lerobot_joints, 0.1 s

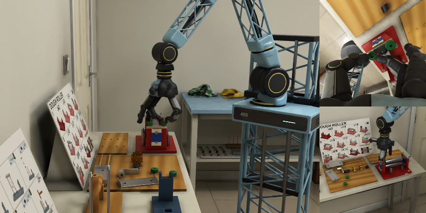R joints 35 18 7 123 -3 39 59, 519 -251 995, 1 0 -100, 8 -100 0, 16, tips 0 -22 158, 30 95 176, 0 17 160, -30 95 176. Torso joints 498. Base. Camera 1805 713 1404, -78 -59 -21, -61 79 2
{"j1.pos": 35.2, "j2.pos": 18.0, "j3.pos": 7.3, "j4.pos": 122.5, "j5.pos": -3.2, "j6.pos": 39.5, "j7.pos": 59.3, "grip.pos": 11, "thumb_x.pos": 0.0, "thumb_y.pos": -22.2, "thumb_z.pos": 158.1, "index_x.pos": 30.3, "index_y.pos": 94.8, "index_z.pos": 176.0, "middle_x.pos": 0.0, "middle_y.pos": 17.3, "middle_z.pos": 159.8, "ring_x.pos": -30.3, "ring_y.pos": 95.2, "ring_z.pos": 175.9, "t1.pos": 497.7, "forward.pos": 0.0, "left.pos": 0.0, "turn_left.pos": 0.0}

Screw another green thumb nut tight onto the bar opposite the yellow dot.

{"j1.pos": 30.8, "j2.pos": 17.9, "j3.pos": 2.4, "j4.pos": 122.5, "j5.pos": -0.9, "j6.pos": 39.8, "j7.pos": 80.3, "grip.pos": 1, "thumb_x.pos": 0.0, "thumb_y.pos": -13.9, "thumb_z.pos": 154.0, "index_x.pos": 30.3, "index_y.pos": 94.6, "index_z.pos": 175.9, "middle_x.pos": 0.0, "middle_y.pos": 2.2, "middle_z.pos": 152.1, "ring_x.pos": -30.3, "ring_y.pos": 95.2, "ring_z.pos": 175.8, "t1.pos": 497.0, "forward.pos": -0.1, "left.pos": -0.1, "turn_left.pos": 0.0}
